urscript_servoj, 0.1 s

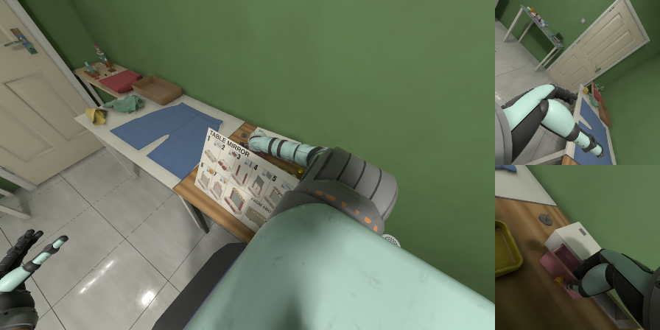R joints 7 53 -16 73 34 -75 111, 384 -604 39, 3 -4 -100, 26 -96 5, 1, tips 13 33 104, 17 47 105, 3 46 105. L joints -1 23 -17 141 26 -56 131, 408 108 363, 48 -88 1, -84 -46 29, 81, tips 13 10 103, 18 -89 104, 3 -89 105. Torso joints 328. Base. Head -51 50. Camera 64 -61 711, 36 -50 -79, -78 -63 4
servoj([0.1233, 0.9186, -0.2876, 1.2778, 0.5976, -1.3139, 1.9430]) # right
rq_move(252) # right
set_thumb([0.013, 0.033, 0.104]) # right
set_index([0.017, 0.047, 0.105]) # right
set_middle([0.003, 0.046, 0.105]) # right
servoj([-0.0140, 0.4098, -0.3021, 2.4627, 0.4624, -0.9730, 2.2918]) # left
rq_move(0) # left
set_thumb([0.013, 0.010, 0.103]) # left
set_index([0.018, -0.089, 0.104]) # left
set_middle([0.003, -0.089, 0.105]) # left
set_torso([0.328])
set_base([0.000, 0.000, 0.0000])
set_head([-0.8928, 0.8769])

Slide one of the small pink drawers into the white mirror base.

servoj([0.1224, 0.9187, -0.2876, 1.2794, 0.5958, -1.3150, 1.9451]) # right
rq_move(255) # right
set_thumb([0.017, 0.068, 0.083]) # right
set_index([0.016, 0.024, 0.091]) # right
set_middle([0.004, 0.031, 0.096]) # right
